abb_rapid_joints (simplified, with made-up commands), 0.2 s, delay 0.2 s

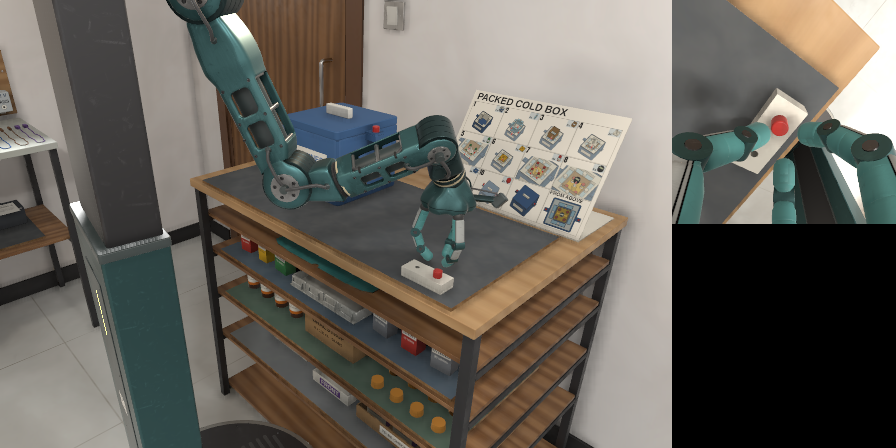R joints 45 16 100 30 -96 129, 395 -259 942, -8 -3 -100, -96 -25 9, 27, tips 0 -22 152, 19 11 153, -19 11 152. Torso joints 775. Base. Camera -265 -881 1438, 50 75 -44, 83 -56 0
MoveAbsJ [45.5,16.3,100.5,29.9,-96.2,128.6], v10, fine, tool0;
g_MoveTo 27.1;
Set_thumb [0.0,-21.6,152.3];
Set_index [18.8,10.8,152.6];
Set_middle [-19.3,11.2,152.4];
Set_torso [774.9];
Set_base [0.0,0.0,0.0];

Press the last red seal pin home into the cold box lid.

MoveAbsJ [45.2,14.8,97.0,29.6,-91.8,126.3], v100, fine, tool0;
g_MoveTo 29.6;
Set_thumb [0.0,-23.6,152.3];
Set_index [19.8,11.8,152.6];
Set_middle [-19.5,11.6,152.5];
Set_base [-0.1,0.0,0.0];
